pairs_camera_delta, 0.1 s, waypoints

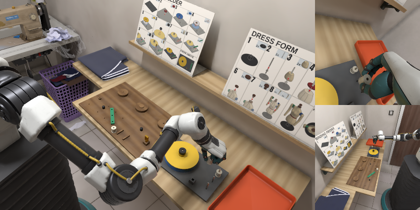R 208 209 978, -8 75 66, 99 11 -1, 15, tips 15 31 124, 24 61 125, 6 61 125, -10 42 59, -22 40 54. Base. Camera 919, 8 -75 -66

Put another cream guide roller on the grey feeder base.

position x=+20 y=+14 z=-14 rotation rx=-0.7 ry=+3.7 rz=+3.1 grip=-14 thumb thumb_x=+0 thumb_y=+7 thumb_z=-2 index index_x=+0 index_y=-2 index_z=+0 middle middle_x=+0 middle_y=-2 middle_z=-1 ring ring_x=+0 ring_y=+0 ring_z=+0 little little_x=+0 little_y=-1 little_z=+0 | base forward=+0 left=+0 turn_left=+0.0
